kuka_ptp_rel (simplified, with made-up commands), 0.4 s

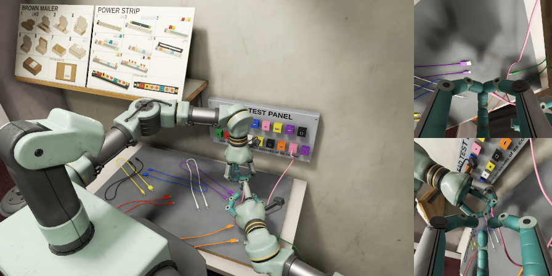R joints 62 51 -94 133 -18 -49 -73, 495 -55 161, 74 67 -9, -6 -6 -100, 19, tips 0 -17 133, 15 9 132, -16 9 133. L joints 98 6 -103 65 -102 97 -51, 569 -3 123, -7 -6 -100, 22 -98 5, 0, tips 0 8 132, 7 -4 132, -7 -5 132. Torso joints 326. Base. Camera -73 -357 799, 66 50 -56, 57 -82 -6

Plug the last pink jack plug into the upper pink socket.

R: PTP_REL {A1 2.93, A2 -1.50, A3 -1.14, A4 -1.10, A5 4.99, A6 -0.39, A7 -1.75}
R: GRIP(19.2)
L: PTP_REL {A1 -0.03, A2 0.02, A3 0.01, A4 -0.07, A5 0.00, A6 0.01, A7 -0.09}
L: GRIP(0.0)
